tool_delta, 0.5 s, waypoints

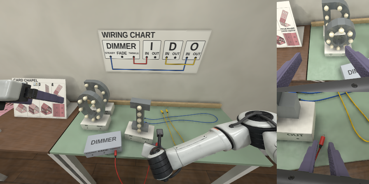R 103 550 273, 15 80 58, 95 4 -30, 26. L -367 240 296, -4 74 67, 100 0 5, 111. Base. Head 2 34. Camera 589, 0 56 83, 100 0 0

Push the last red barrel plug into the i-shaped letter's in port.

R500501528504501498500 L500500500 B500500500
